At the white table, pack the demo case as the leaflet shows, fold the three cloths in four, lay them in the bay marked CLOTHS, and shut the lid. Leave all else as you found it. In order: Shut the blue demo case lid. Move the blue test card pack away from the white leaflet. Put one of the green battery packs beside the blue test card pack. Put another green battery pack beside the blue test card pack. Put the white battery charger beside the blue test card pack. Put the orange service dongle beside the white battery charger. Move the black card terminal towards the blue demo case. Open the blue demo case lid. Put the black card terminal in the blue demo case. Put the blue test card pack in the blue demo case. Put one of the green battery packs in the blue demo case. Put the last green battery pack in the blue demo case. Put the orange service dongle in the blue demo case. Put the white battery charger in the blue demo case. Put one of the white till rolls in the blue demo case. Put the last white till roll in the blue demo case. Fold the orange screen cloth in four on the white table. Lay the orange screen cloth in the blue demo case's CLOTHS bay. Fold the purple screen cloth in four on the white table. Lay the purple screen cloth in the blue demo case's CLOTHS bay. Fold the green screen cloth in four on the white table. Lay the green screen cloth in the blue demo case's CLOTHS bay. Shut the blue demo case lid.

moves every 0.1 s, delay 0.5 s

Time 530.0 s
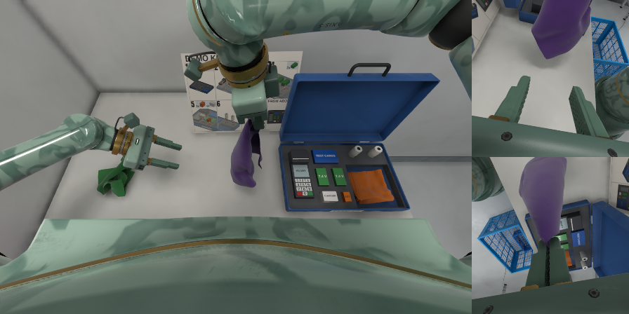C563 R513579307526597499502500600002e572527311 L461621311582558499498500400051e372568257 E500563

hold
hold
hold
hold
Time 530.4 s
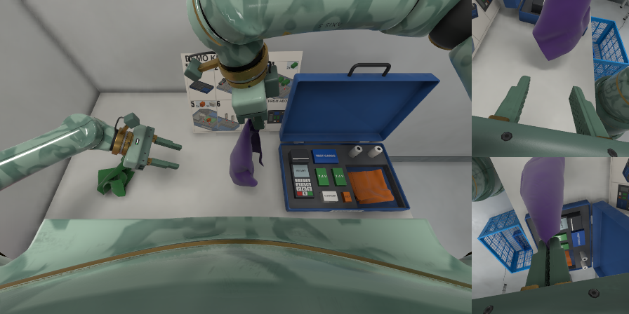C563 R513579307526597499502500600002e572527311 L461621311582558499498500400051e372568257 E500563

hold
hold
hold
hold
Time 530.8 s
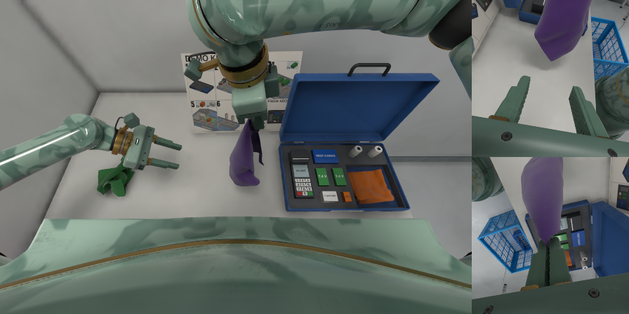C563 R513579307526597499502500600002e572527311 L461621311582558499498500400051e372568257 E500563

hold
hold
R500499500500497500500
R500500500500494500500
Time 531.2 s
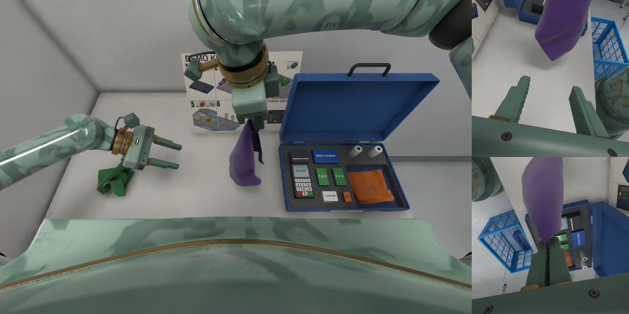C563 R513579307526597499502500600002e572527311 L461621311582558499498500400051e372568257 E500563

R500500499500489500500
R501500499500484500500
R501500499500482500500e501498499
R501499499501482500500
R501499498501482500500
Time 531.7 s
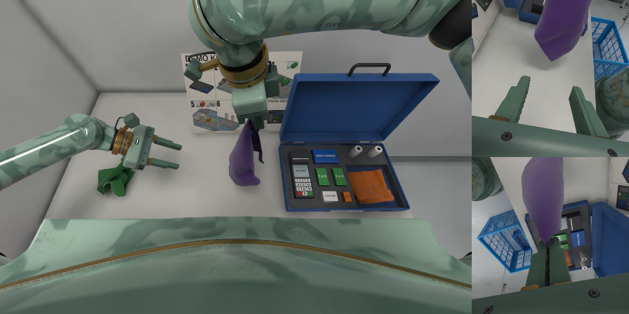C563 R513579307526597499501500600002e572527311 L461621311582558499498500400051e372568257 E500563

R502500498500481500500e503503500
R501500500500481500500
R501499500500481499500
R501499499500481499500
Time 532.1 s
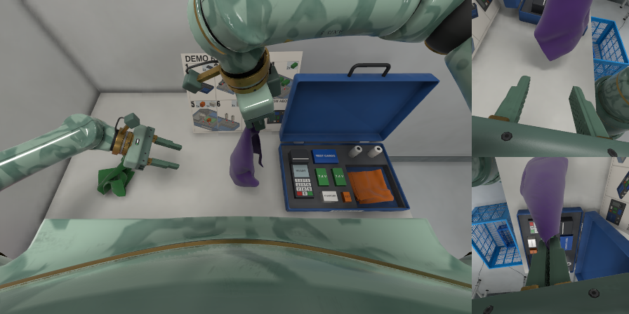C563 R513580307525597505478500598002e572528311 L460622311582558499498500400051e373569257 E500563

R501500498500482500500e505502499
R501500499500482500500
R501499499500481500500
R501500499500481500500
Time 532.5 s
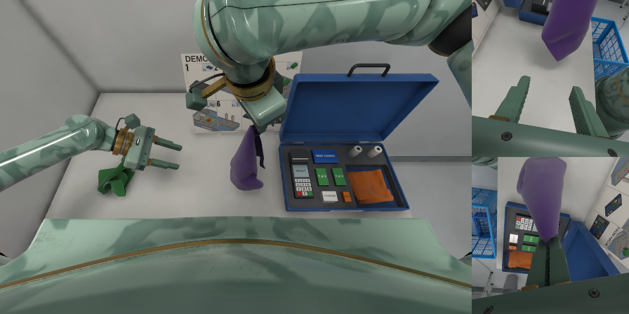C563 R514580307522597513451500587002e573529311 L461621311582558499498500400051e373569257 E500563

R501500499500481500500
R501500499500481500500e507505498
R502499499500481500500
R501499499500482500500
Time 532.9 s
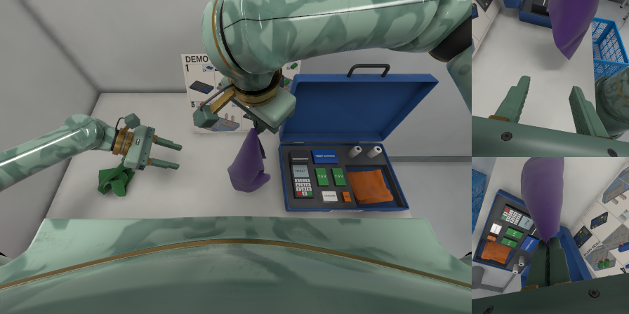C563 R514580307518597519428500569002e575531310 L460622311582558499498500400051e373569257 E500563

R501500499500482500500
R501500499500481500500
R501500499501481500500e508511497
R501500499501481500500
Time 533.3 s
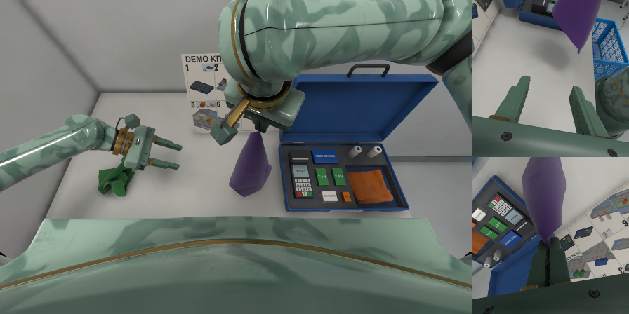C563 R514580307512597523411500545002e578535310 L460622311582558499498500400051e373569257 E500563

R501500499500481499500
R501500499500482499500
R501500499500482500500
R502500499500481500500e509510495
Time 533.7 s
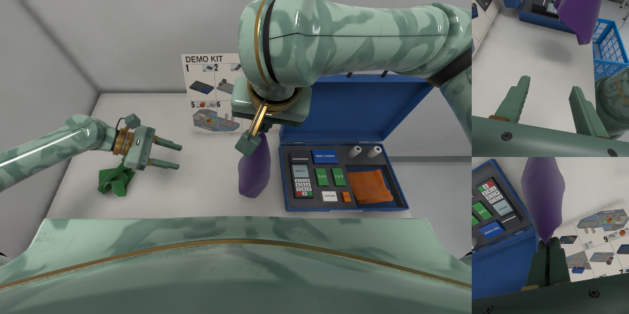C563 R515580306504597525401500517002e582541308 L461622311582558499498500400051e373569257 E500563

R501500499500481500500
R501499499500481500500
R501499499500481500500
R501500499500481500500
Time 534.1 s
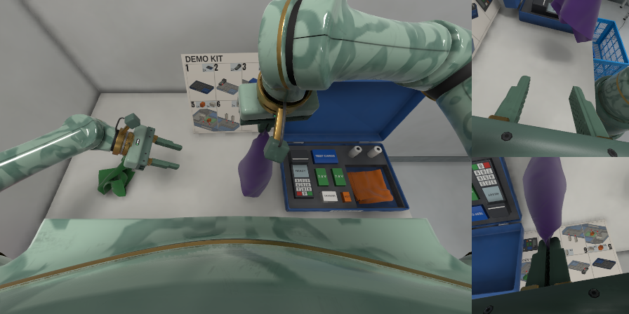C563 R515580306497597526401500488002e585547307 L461622311582558499498500400051e373569257 E500563

R501500499500482500500e506509494
R501500499500482499500
R501500499500481499500
R501500499500481500500
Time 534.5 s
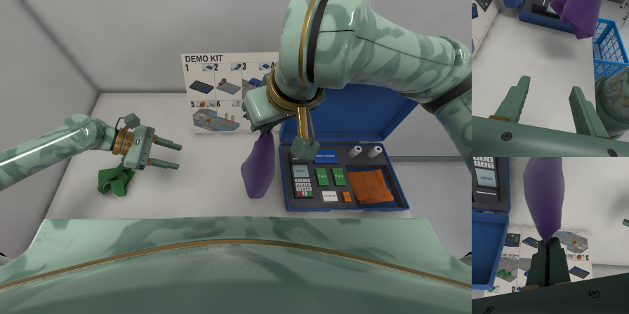C563 R516580306490597524408500460002e588552304 L460621311582558499498500400051e373569257 E500563

R501500499500481500500
R501500498500481500500e503507496
R501500499500481500500
R501500499500481500500
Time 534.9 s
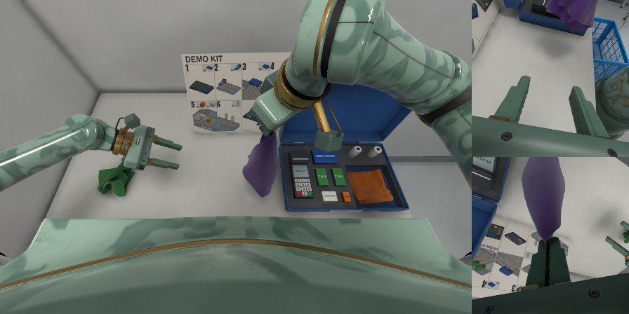C563 R516580305484597520421500438002e591557302 L460622311582558499498500400051e373569257 E500563

R501500499500481500500
R501500499500482500500e503500498
R501499499500481499500
R501499499500481500500
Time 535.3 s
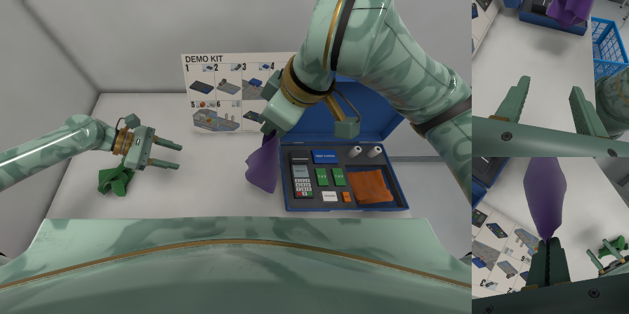C563 R516580305478597514446500416002e592562299 L460622311582558499498500400051e373569257 E500563

R501500499500481500500e501502499
R501500499500481500500e502497500
R501500499500481500500
R501500499500481500500
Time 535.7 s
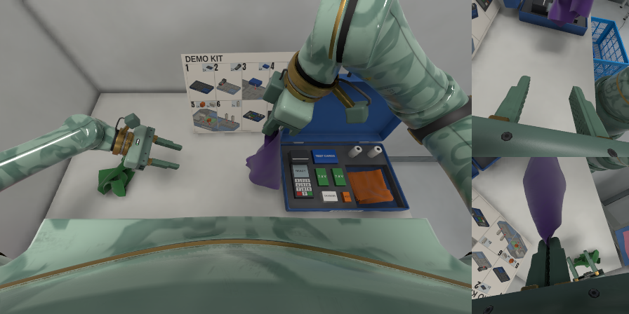C563 R517580305475597508470500405002e593565298 L460621311582558499498500400051e373569257 E500563

R501500499500481500500
R501499498500482500500
R501499499500482499500
R501500499500482499500
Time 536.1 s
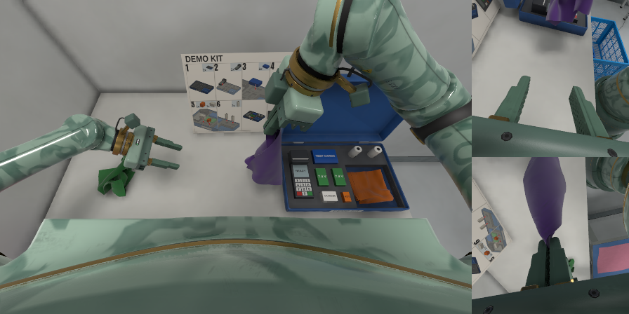C563 R517580304474597499502500400002e593564298 L461621311582558499498500400051e373569257 E500563

R500500499500483500500
R500500499500488500500
R501499499500492500500
R501499499500496500500
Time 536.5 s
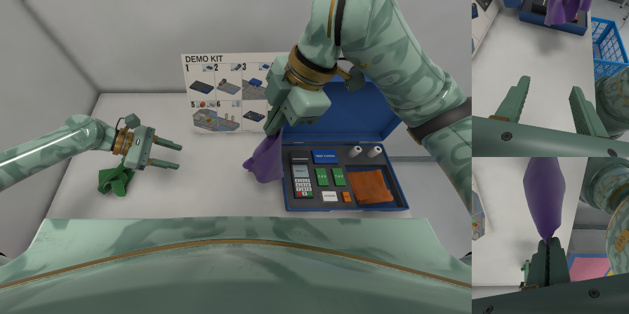C563 R518580304475596492531500405002e592565298 L461622311582558499498500400051e373569257 E500563

hold
R500500500
hold
hold
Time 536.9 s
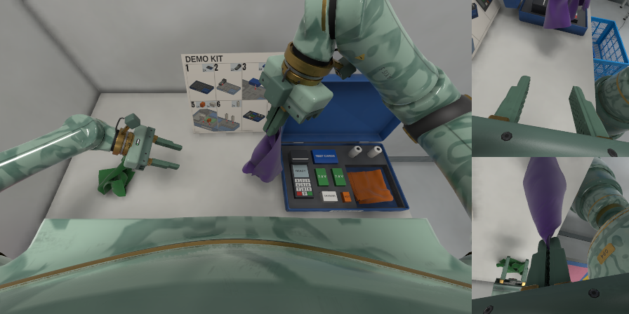C563 R518580304478597486553500415002e590565299 L461622311582558499498500400051e373569257 E500563

hold
hold
hold
hold
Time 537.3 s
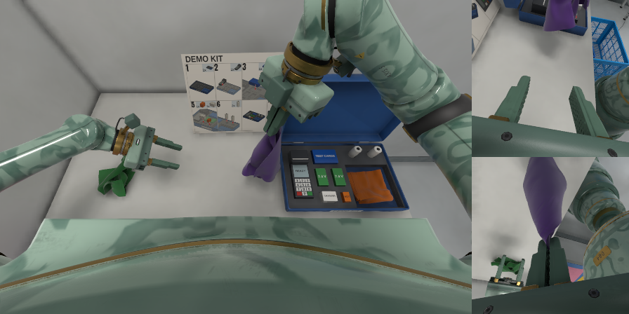C563 R518580304479597485556500417002e590565299 L460622311582558499498500400051e373569257 E500563

hold
hold
hold
hold
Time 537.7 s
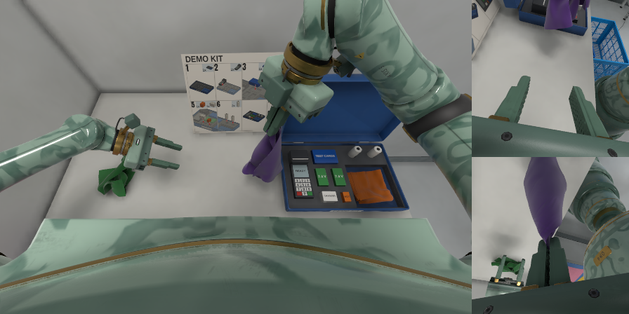C563 R518580304479597485556500417002e590565299 L460622311582558499498500400051e373569257 E500563

hold
hold
hold
hold
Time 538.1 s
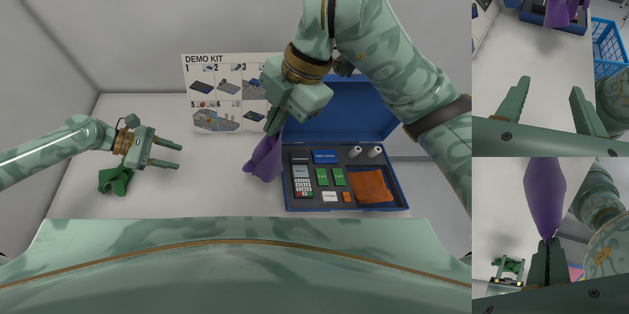C563 R518580304479597485556500417002e590565299 L460622311582558499498500400051e373569257 E500563

hold
hold
L504498497500499498497
L510497492500497497500
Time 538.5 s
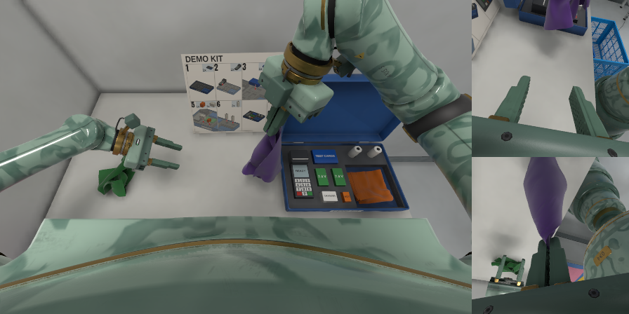C563 R518580304479597485556500417002e590565299 L460622311582558499498500400051e373569257 E500563

L519495486501495494500
L527494480501493492493
L531492477501492491500
L533491476502492490496
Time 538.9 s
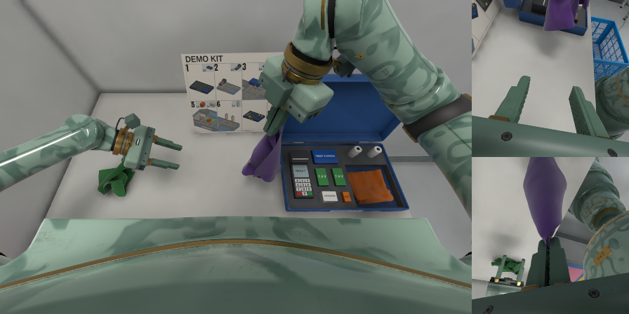C563 R518580304479597485556500417002e590565299 L461622311582557499498500400050e373569257 E500563

L534491475502491489500
L533492476502491489496
L534494479501492491500
L535497485501494492495
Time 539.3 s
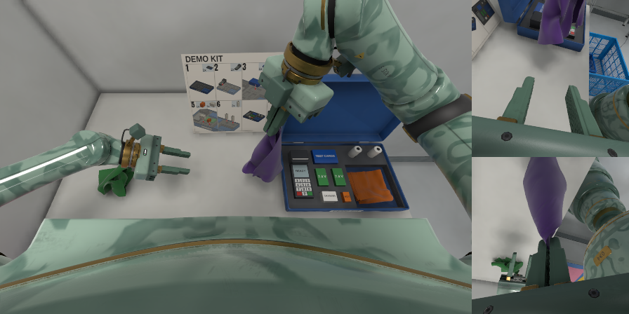C563 R518580304479597485556500417002e590565299 L470619304587549507507501400041e372570253 E500563

L536501494501496494500
L535506501501498498497
L531508505500499500500
L526508507
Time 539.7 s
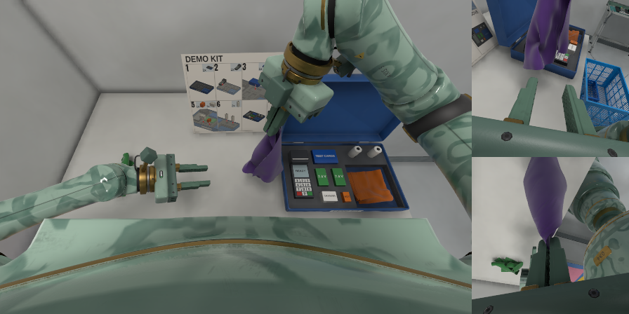C563 R518580304479597485556500417002e590565299 L485616293592534520521501402033e374576246 E500563

L521506506
L516505505
L510503503
L507502502
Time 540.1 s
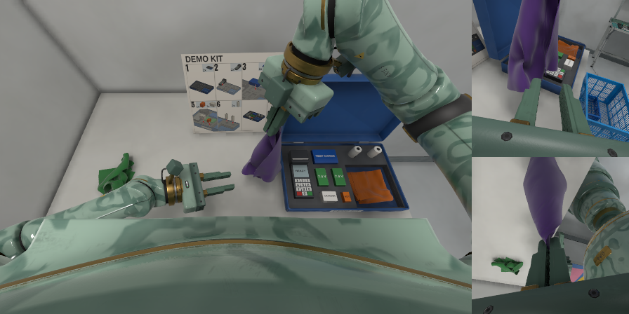C563 R518580304479597485556500417002e590565299 L499616291593527525526500403025e384589243 E500563

hold
hold
hold
hold
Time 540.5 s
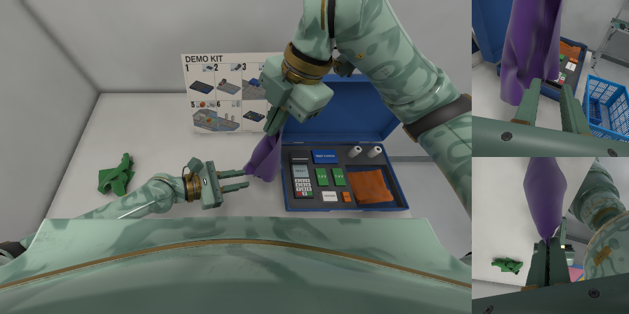C563 R518580304479597485556500417002e590565299 L508619293593528525526500404025e395598243 E500563

hold
L502504503
L504508507500500500497
L508508507
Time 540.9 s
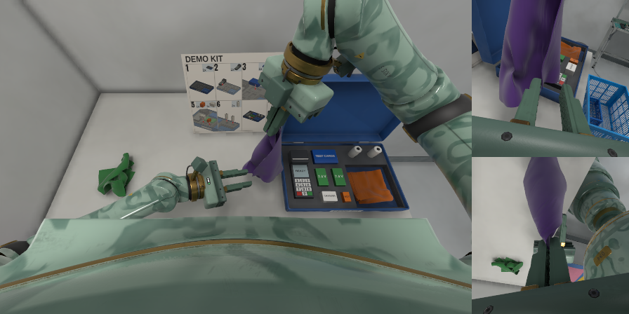C563 R518580304479597485556500417002e590565299 L510620294593528525526500404025e397599244 E500563

L512506506
L514505504
L514504503
L508502502
L502501501500500500497
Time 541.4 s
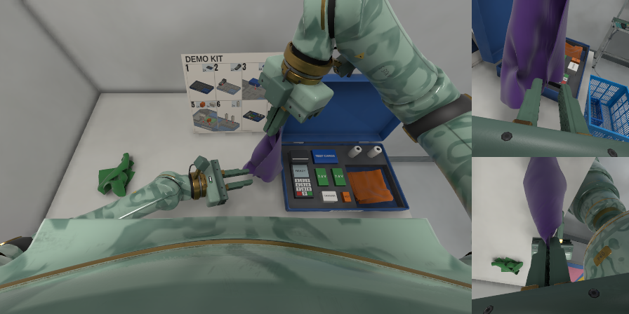C563 R518580304479597485556500417002e590565299 L512622296593528525526500404022e398599245 E500563

L500500500500500500497
L500500499500500500489
hold
hold
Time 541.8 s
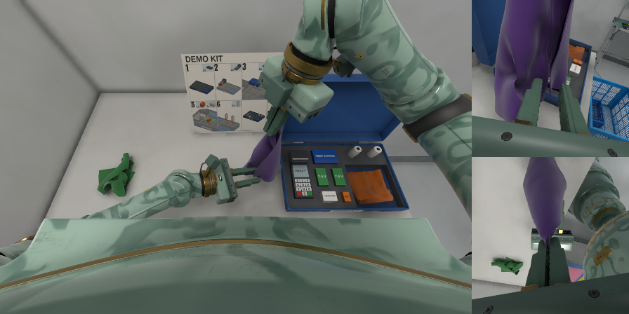C563 R518580304479597485556500417002e590565299 L518624298593528525526500404022e403603247 E500563

L500500500500500500491
hold
hold
hold
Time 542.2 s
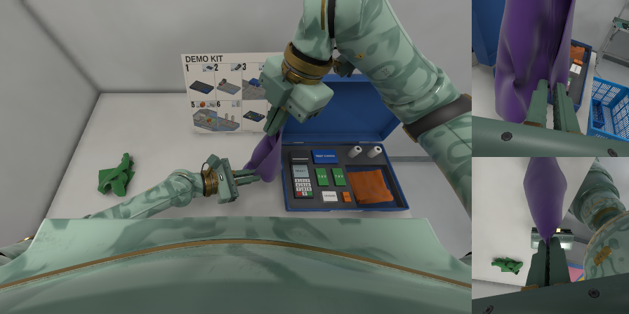C563 R518580304479597485556500417002e590565299 L518624298593528525526500404009e404603247 E500563

hold
hold
hold
hold
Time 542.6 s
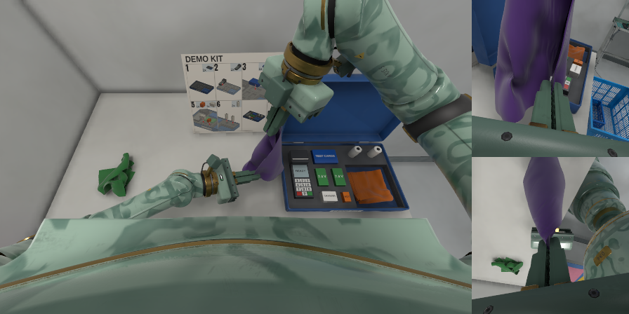C563 R518580304479597485556500417002e590565299 L518624298593528525526500404002e404603247 E500563

hold
hold
hold
hold
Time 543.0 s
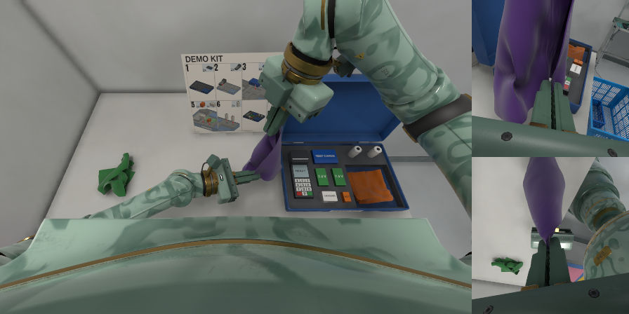C563 R518580304479597485556500417002e590565299 L518624298593528525526500404002e404603247 E500563

hold
hold
hold
hold
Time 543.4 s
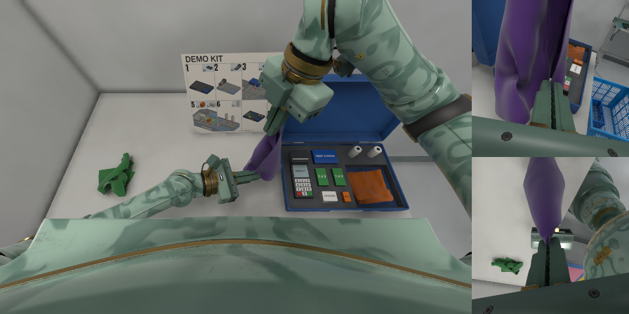C563 R518580304479597485556500417002e590565299 L518624298593528525526500404002e404603247 E500563

hold
hold
hold
R500500500500502500500 L498499499500501501500
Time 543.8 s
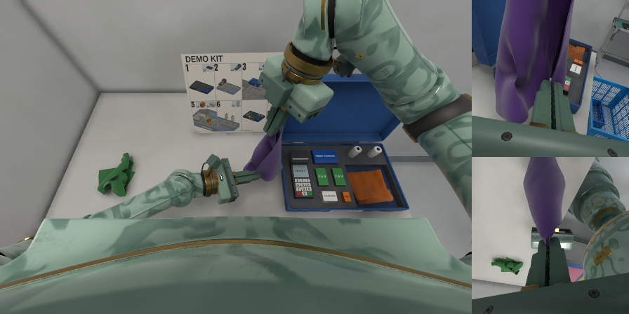C563 R518580304479597485556500417002e590565299 L518624298593528525526500404002e404603247 E500563

R500501499500506500500 L496498500e499500498
R501502498500511500500 L494498500499501502500e497499498
R501502498500515500500 L493497499499501504500
R501502498500518500500e505505495 L492496500500502504500
R501503498500519500500 L491497500499502504500
R502503499501519500500 L490497500499502504500
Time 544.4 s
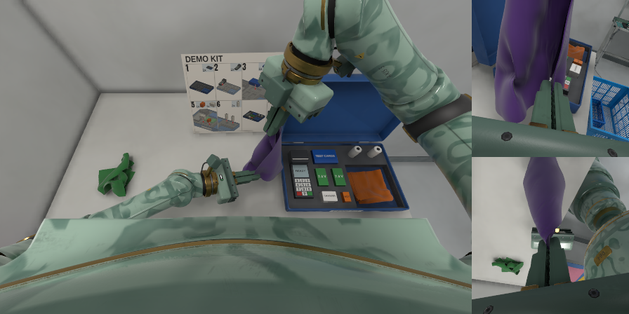C563 R518580304479597486555500416002e590565299 L517624298593528525526500403002e404603248 E500563

R502503499500518500500 L490497500499503504500
R501503498500519501500 L491496499499503505500
R501503498500519501500 L490496499499502505500
R502503498500519500500 L489496500499502505500
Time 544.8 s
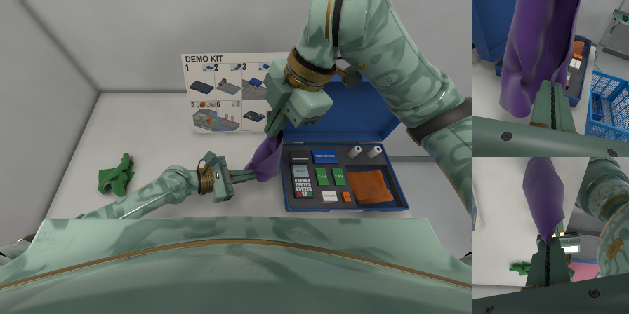C563 R518581303476597490539500408002e592566297 L515623298592532523524500403002e402602247 E500563

R501503498500519500500 L489496500499502506500
R501504498500519500500 L489496499499502506500
R502504498500519500500e502499500 L488495499499502506500
R501503497500518500500 L488495499499503506500
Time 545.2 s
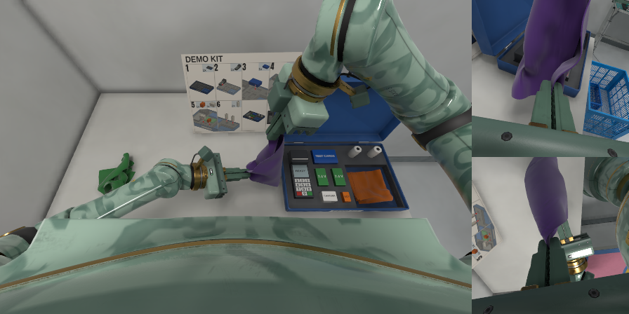C563 R519583303474597498507500400002e595567295 L510622298590539519520500402002e398599250 E500563

R501503497500518500500 L489496499498503506500
R501503498500519500500 L489496499498502506500
R502504498500519500500 L488496499499502507500
R502504497501519500500 L489495500499502507500
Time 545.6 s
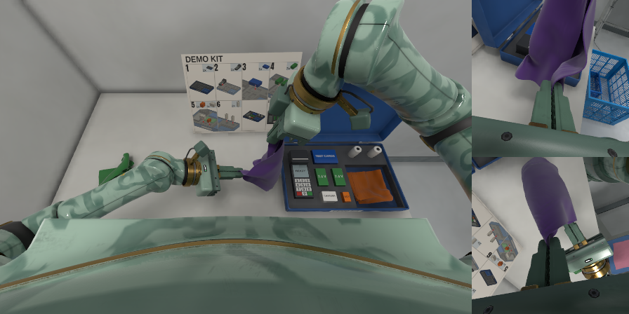C563 R519585302475597506477500403002e597565295 L505620298587547516518500402002e394596252 E500563

R501504497500519500500 L490495500499502507500
R501503498500519501500e497494503 L490495499499502507500
R501504498500519501500 L490494499499502507500
R501504497500519500500 L490494499499502507500
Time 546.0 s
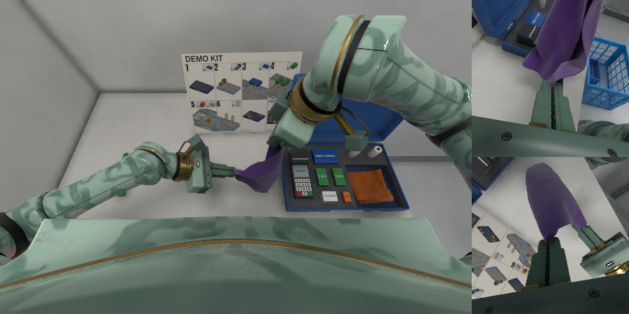C563 R520586301478597513450500413002e598563295 L500618297582555512514500401002e391592256 E500563

R501504497500518500500 L490494498499502507500
R501504498500518500500 L490495498499502507500
R501504498500519500500 L490494499499502508500
R501503497500519500500 L490494499499502508500
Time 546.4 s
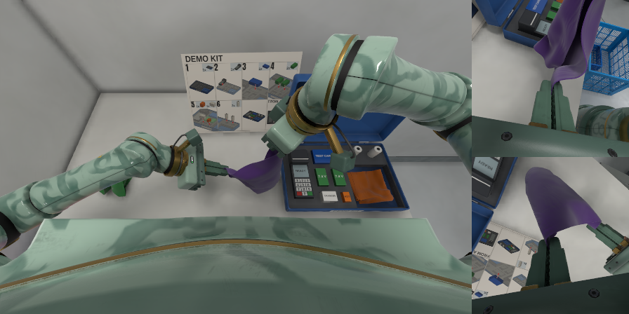C563 R521588300482597519427500432002e598560297 L495616297576564509511500401002e388588260 E500563

R501503497500519500500e491490507 L491494499499502507500
R500503498501519500500 L492494499499502507500
R500503498502519501500 L492494498500501507500
R501504497502519501500 L492494498500501507500
